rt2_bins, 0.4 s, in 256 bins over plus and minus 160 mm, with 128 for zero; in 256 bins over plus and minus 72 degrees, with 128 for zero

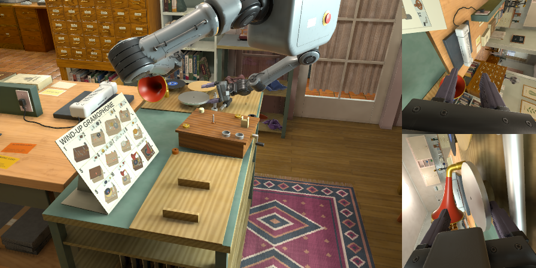R 577 -206 78, 83 49 -26, -22 -13 -97, 78. L 506 256 344, 88 2 -47, 47 -7 88, 43. Base. Camera -601 1069 798, 60 -63 -49, -73 -69 -1

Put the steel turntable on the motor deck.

0 128 128 128 128 128 128 210 128 128 128 128 128 128 139 128 128 128
